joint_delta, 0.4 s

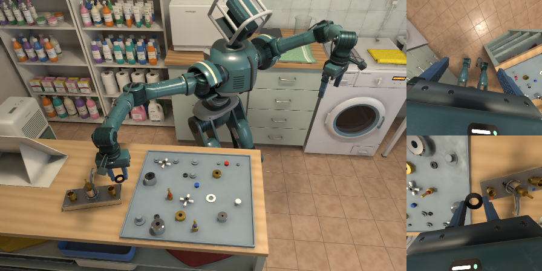R joints 72 109 -68 64 93 -98 -11, 173 -747 1019, -1 0 -100, -55 -84 0, 38. L joints 122 18 -96 69 -63 105 -127, 496 88 1191, 0 0 -100, 0 -100 0, 110. Torso joints 380. Base. Camera 897 -937 1837, -56 48 -68, 66 75 -2

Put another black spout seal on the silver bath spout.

R500499500499500500500486 B452448500
